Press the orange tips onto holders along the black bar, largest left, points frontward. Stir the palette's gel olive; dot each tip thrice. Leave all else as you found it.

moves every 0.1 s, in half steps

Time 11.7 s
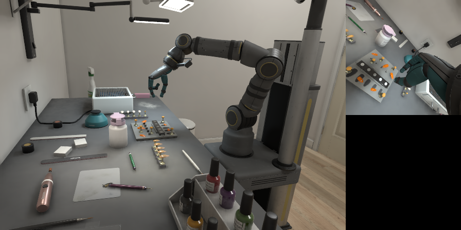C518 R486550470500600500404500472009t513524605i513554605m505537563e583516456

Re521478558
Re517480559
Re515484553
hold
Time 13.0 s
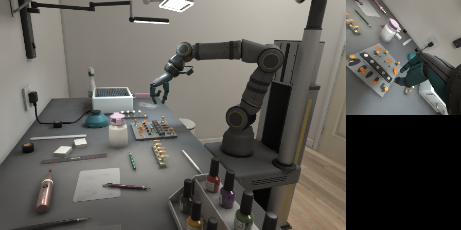C518 R488560475500600500407500464009t513524605i513554605m505537563e587511469

R516580543500480500500
R510550527
hold
hold
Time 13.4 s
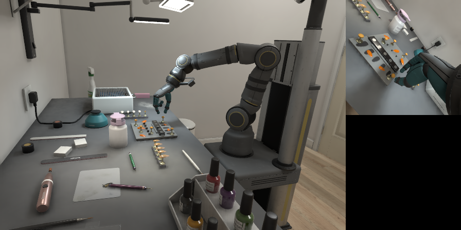C518 R490570480500600500410500456009t513524605i513554605m505537563e586510473

hold
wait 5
R503506494
R507512489
R507520487
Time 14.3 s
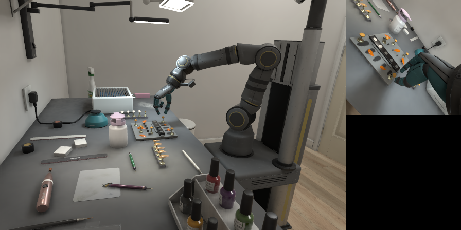C518 R491571480500600500410500456009t513524605i513554605m505537563e587511472

R503526492
R500528496
R498528500
R498522502
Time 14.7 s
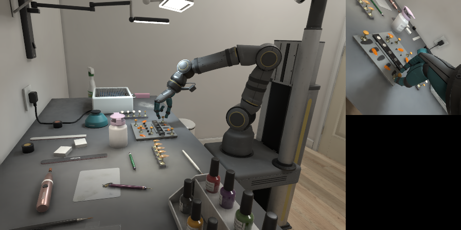C518 R492575479500600500410500456009t513524605i513554605m505537563e587510473

R498514502
hold
R500502500
hold
hold
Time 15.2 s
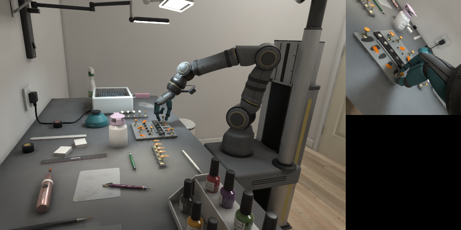C518 R492577479500600500410500456009t513524605i513554605m505537563e586510473

hold
R498500500t500506500i501496500
hold
Rt500506500i501495500
Rt500504500i500495500
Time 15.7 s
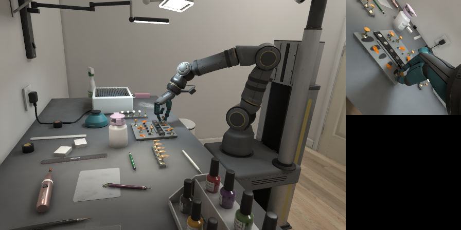C518 R492577479500600500410500456002t513529605i514551605m505537563e586510473

Rt500503499i500498499m500500499
Rt500504499i500498499m500500498
Rt500502500i500499500m500500499
Rt500502499i500498500m500500499
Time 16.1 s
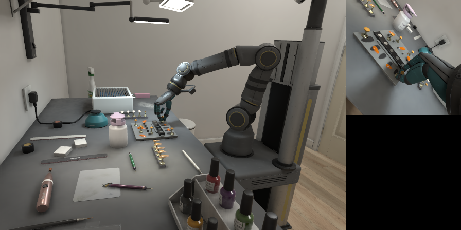C518 R491577479500600500410500456000t513532604i514548605m505537561e586510473

Rm500500499
Rm500500498
hold
hold
R498496500t500502500
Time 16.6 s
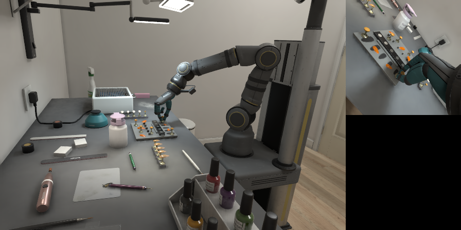C518 R491577479500600500410500456000t513532604i514547605m505537560e586510473

R496490498
R485482491500504502500
R472476482498508504500m500500499
R460476476499512506500
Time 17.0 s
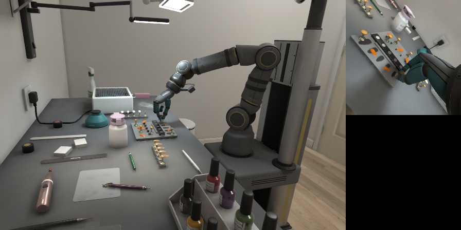C518 R490575478499600500409499458000t513532604i514547605m505537560e586510473

R455482472497514506500
R464496479
R479508488498506504500
R492512497
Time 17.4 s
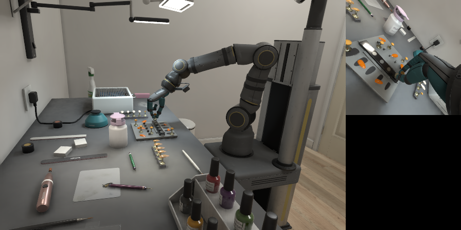C518 R484573474496600499407496463000t513532604i514547605m505537559e584510474

R498512500
R498508502
R500506500
R500504500
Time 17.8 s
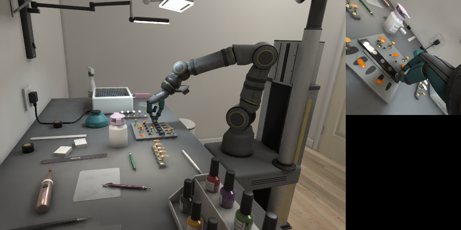C518 R484575474496600499407496463000t513532604i514547605m505537559e583510474

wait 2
Rt500501500
Ri500499500
Rt500499500i500501500
Rt500498500i500502500
Rt500497500i500502500
Rt500497500i500503500
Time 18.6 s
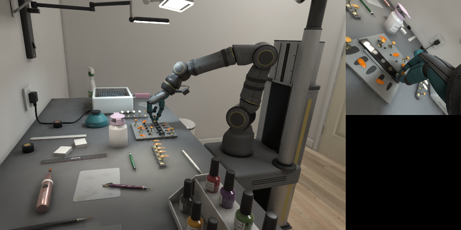C518 R484575474496600499407495463000t513531604i514549605m505537559e584510474

Rt500494500i499505500m500500501
Rt500494500i499505500m500500502
Rm500500503
Rm500500502
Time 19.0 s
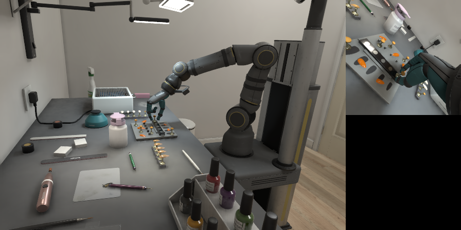C518 R484575474496600499407495463007t513525604i513553605m506537561e584510474

hold
Rm500500501
hold
R498496500
R498490500
R498482500
R500472502
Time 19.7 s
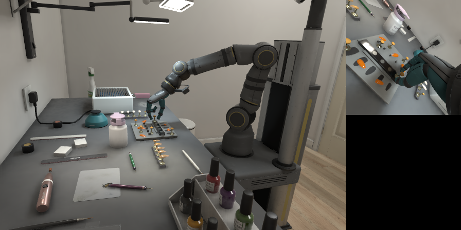C518 R484574474496600499407495463009t513524604i513554605m506537562e584510474

R498458502
R494450501
R469460491500502498500
R440480481502502496500
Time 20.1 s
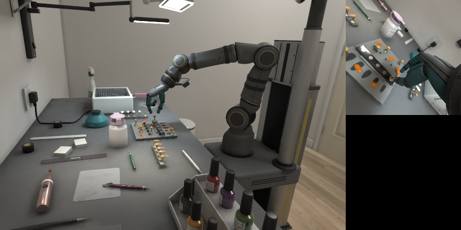C518 R483567473496600499407496464009t513524604i513554605m506537562e584510473

R415504475501500494500
R405520472501500494500
R417524475
R434522480500500498500
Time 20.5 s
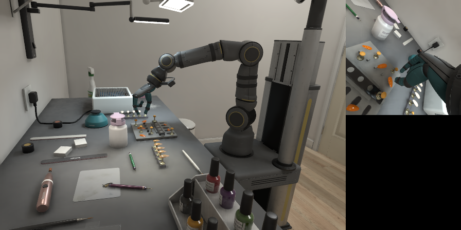C518 R469569469500600500407500464009t513524604i513554605m506537562e570508482

R459514488
hold
hold
hold
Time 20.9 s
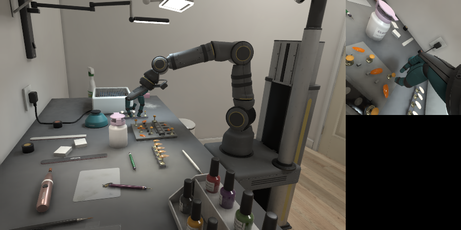C518 R464571468500600500407500464009t513524604i513554605m506537562e564509485

hold
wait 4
R503504494
R505512488
R507520485
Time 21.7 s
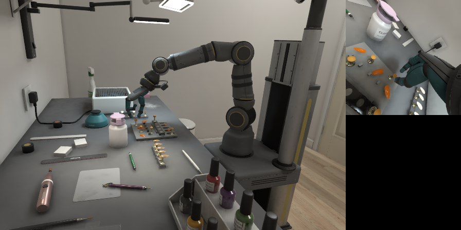C518 R465571467500600500407500464009t513524604i513554605m506537562e565509485

R503528492
R502528496
R500528500
R498520500
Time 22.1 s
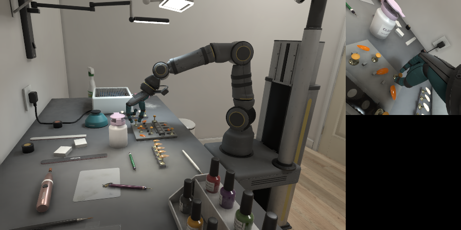C518 R465576466500600500407500464009t513524604i513554605m506537562e564509485

R498514500
hold
hold
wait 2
Rt500505500i500496500
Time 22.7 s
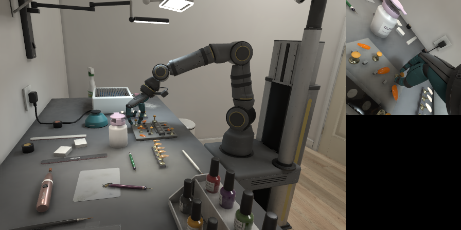C518 R465577466500600500407500464009t513524604i513554605m506537562e563509486

hold
hold
Rt500504500i501496500
Rt500502499i500498499m500500499
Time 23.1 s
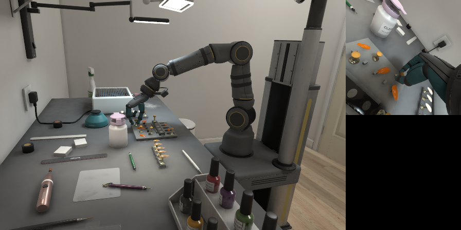C518 R465577466500600500407500464002t513529604i513550605m506537562e563509486

Ri500498499m500500498
Rt500499500i500501500m500499500
Rt500501500i500499500m500499500
Rm500500499
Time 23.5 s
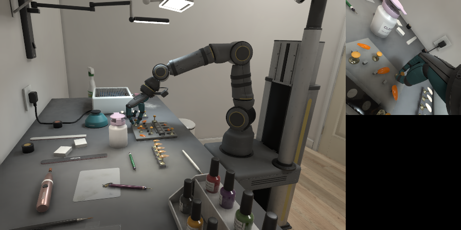C518 R465577466500600500407500464000t513530604i513549605m506536562e563509486

hold
Rm500500498
hold
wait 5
Ri500501500
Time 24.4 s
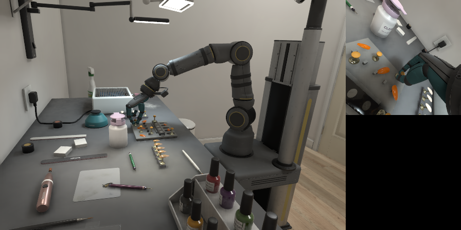C518 R465577466500600500407500464000t513531604i514547604m506536560e563509486

hold
hold
Rt500499500
Rt500496501i500503501m500500501
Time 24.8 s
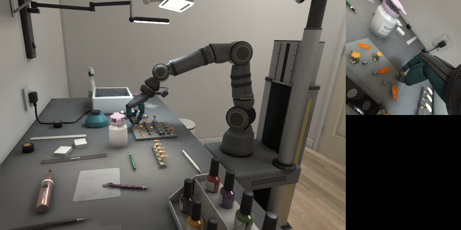C518 R465577466500600500407500464000t513531604i514548604m506536560e563509486

Rt500494501i499506501m500500502
Rt500494501i499506501
Rm500500502
Rt500497500
hold
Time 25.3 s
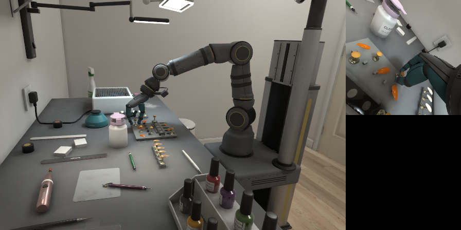C518 R465577466500600500407500464008t513525605i513554606m506536562e563509486

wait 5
R500498502
R500494502
R500488502
R498478500
